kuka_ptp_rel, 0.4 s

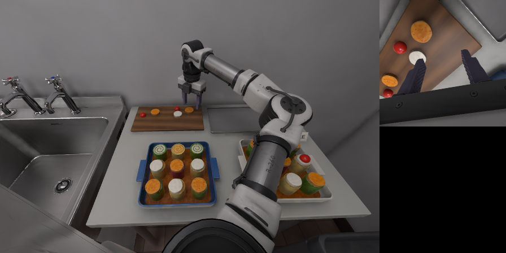R joints 18 101 -83 82 -79 98 -103, 764 231 100, -1 0 -100, -21 -98 0, 61. Torso joints 595. Base. Head 22 45. Camera 245 31 509, 66 26 -71, 37 -93 0

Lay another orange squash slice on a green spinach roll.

PTP_REL {A1 -6.63, A2 -2.96, A3 -3.82, A4 -11.73, A5 -3.19, A6 -2.11, A7 -5.86}
